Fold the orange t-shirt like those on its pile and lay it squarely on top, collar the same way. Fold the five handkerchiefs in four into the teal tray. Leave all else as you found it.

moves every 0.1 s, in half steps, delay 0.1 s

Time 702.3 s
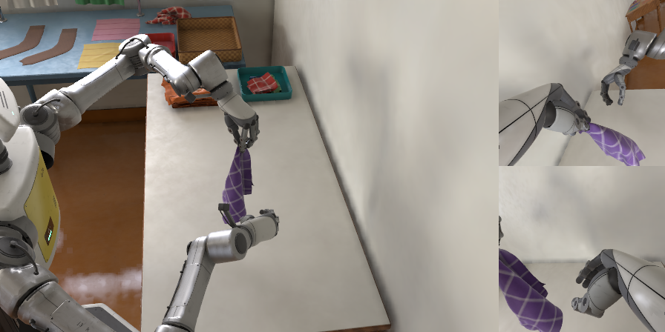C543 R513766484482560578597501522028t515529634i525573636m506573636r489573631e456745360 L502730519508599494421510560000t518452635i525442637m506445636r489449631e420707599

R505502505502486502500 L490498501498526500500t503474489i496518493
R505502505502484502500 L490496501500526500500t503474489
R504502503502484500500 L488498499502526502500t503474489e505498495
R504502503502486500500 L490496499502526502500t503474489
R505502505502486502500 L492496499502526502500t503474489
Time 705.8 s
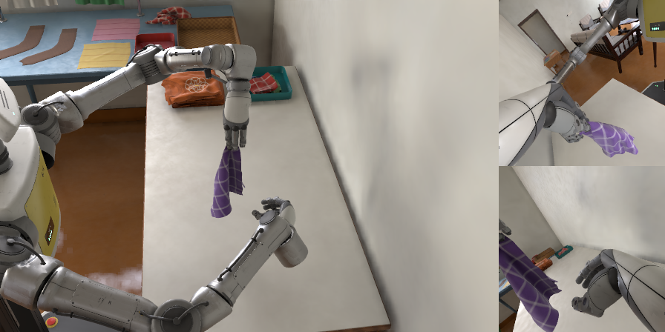C543 R517772498435546560568501573026t515530634i525572636m506572636r489572631e468746388 L496729519500600500501500600000t518454635i522442637m506447635r489449631e431709589

R494510533507490507500 Lt503474489
R492510531507490509500 Lt503474489
R492508531507490509500 Lt503474489
R492508529507492509500 Lt503474489
R489508528507492509500 Lt503474489
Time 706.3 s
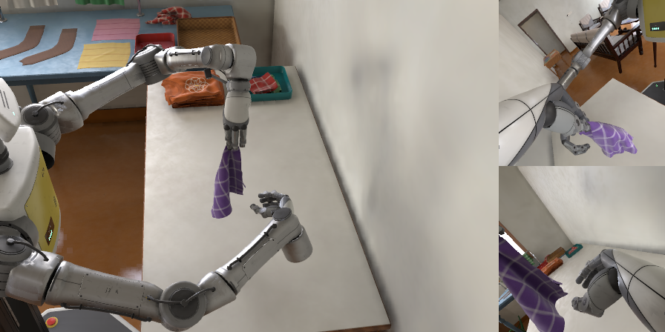C543 R516775507426536556560501580026t515530634i525572636m506572636r489572631e469751403 L496729519500600500501500600000t518454635i522442637m506447635r489449631e431709589

R487508528507490507500 Lt503474489
R487506526505490507500 Lt503474489
R485506524505492507500 Lt503474489
R483506522e499494540 Lt503474489
R478504521 Lt503474489
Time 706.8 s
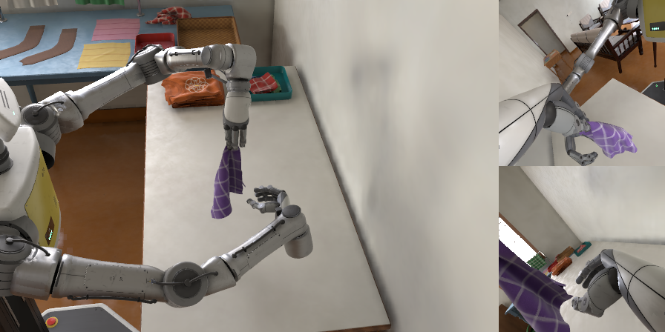C543 R512778515419527551554500584026t515530634i525572636m506572636r489572631e468752419 L496729519500600500501500600000t518454635i522442637m506447635r489449631e431709589

R474502519 Lt503474489
R470502518 Lt503474489
R468502518 Lt503474489
R468502518 Lt503474489
R471500514 Lt503474489
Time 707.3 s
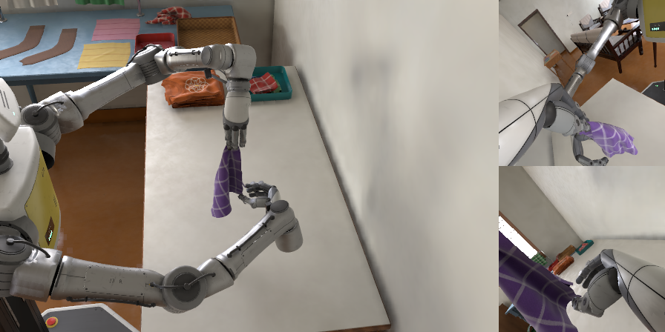C543 R506779520419528551554500584026t515530634i525572636m506572636r489572631e467755417 L496729519500600500501500600000t518454635i522442637m506447635r489449631e431709589

R477500507 Lt503474489
R486500502 Lt503474489
Lt503474489
Lt503474489
Lt503474489
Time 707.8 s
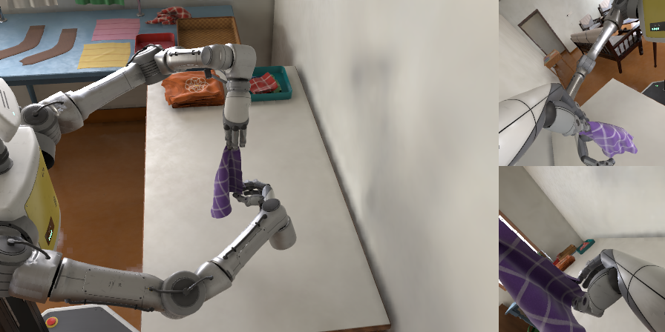C543 R502779522419528552554500584026t515530634i525572636m506572636r489572631e467757414 L496729519500600500501500600000t518454635i522442637m506447635r489449631e431709589

Lt503474489
Lt503474489
Lt503474489
R498496496 Lt503474489
Lt503474489
Lt503474489
Lt503474489
Lt503474489
Lt503474489
Lt503474489
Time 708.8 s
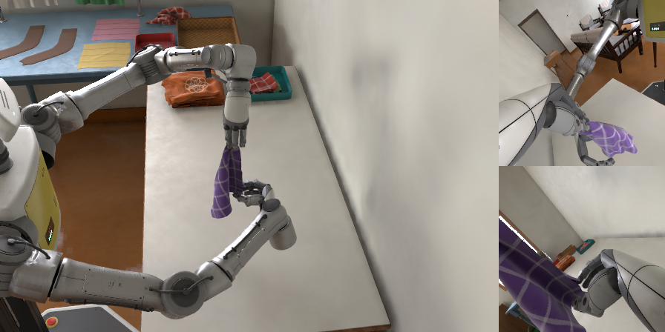C543 R502779522419528552554500584026t515530634i525572636m506572636r489572631e467757414 L496729519500600500501500600000t518454635i522442637m506447635r489449631e431709589

Rt500501500i500498500m500498500r500499500 Lt503474489
R494498499t501505500i500494500m500495500r500496500 Lt503474489
R492498501m500494500r500495500 Lt503474489
R492498501t501505500i500494500m500494500r500495500 Lt503474489
R492500501t501504500i500494500m500494500r500495500 Lt503474489
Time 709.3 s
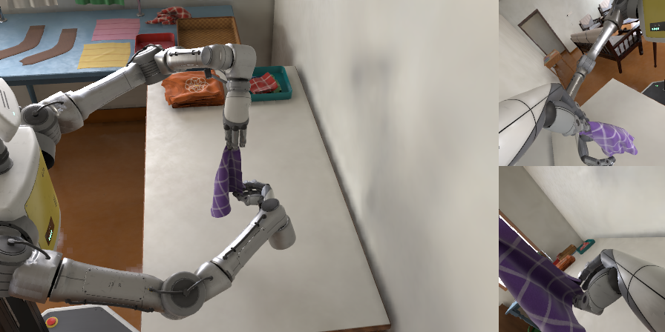C543 R502779523419528552554500584016t516534634i525566636m506567636r489568631e467757414 L496729519500600500501500600000t518454635i522442637m506447635r489449631e431709589

Rt501504500i500494500m500494500r500495500 Lt503474489
Rt501504500i500494500m500494500r500495500 Lt503474489
Rt501504500i500494499m500494499r500495500 Lt503474489
Rt501504500i500494499m500494499r500495500 Lt503474489
Rt501504500i500494500m500495500r500495500 Lt503474489
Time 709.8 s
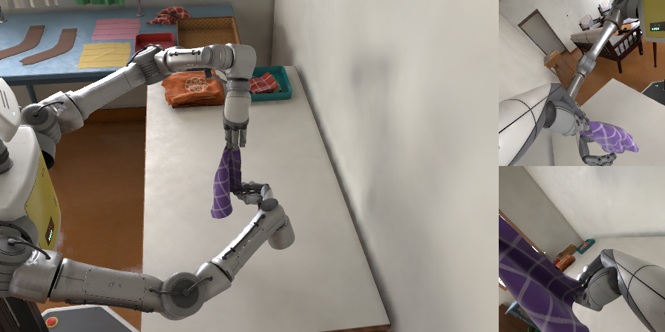C543 R501780523419528552554500584001t517540634i525557635m506558635r489561631e467757414 L496729519500600500501500600000t518454635i522442637m506447635r489449631e431709589

Rt501504500m500496500r500495500 Lt503474489
Rt501505500i500495499m500495500r500495500 Lt503474489
Rt501506500r500495500 Lt503474489
Rr500496500 Lt503474489
Rt501512496i497494498m500496498 Lt503474489
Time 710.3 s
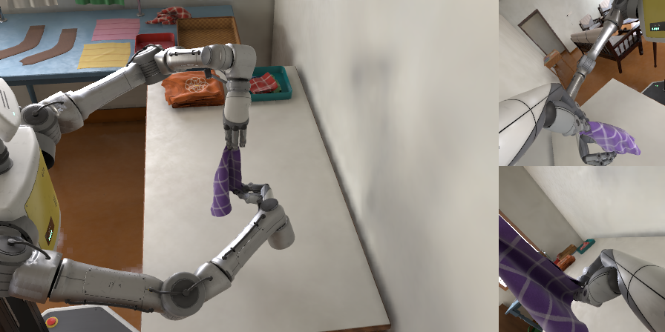C543 R501780523419528552554500584000t517541636i526554636m507553637r489553631e467757414 L496729519500600500501500600000t518454635i522442637m506447635r489449631e431709589

Rt502521492i496489495m499493496 Lt503474489
Rt503528488i495485493m499490495 Lt503474489
Rt503528488m499491495 Lt503474489
Rt503527489 Lt503474489
Rt503526489i497484493 Lt503474489
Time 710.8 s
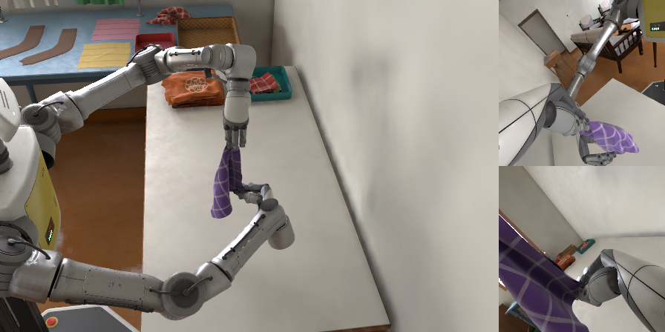C543 R501780523419528552554500584000t517543635i524555636m506552636r489551631e467757414 L496729519500600500501500600000t518454635i522442637m506447635r489449631e431709589

Rt503526489 Lt503474489
Rt503526489 Lt503474489
Rt503525490i492487495 Lt503474489
Rt503525490 Lt503474489
Rt503524490 Lt503474489
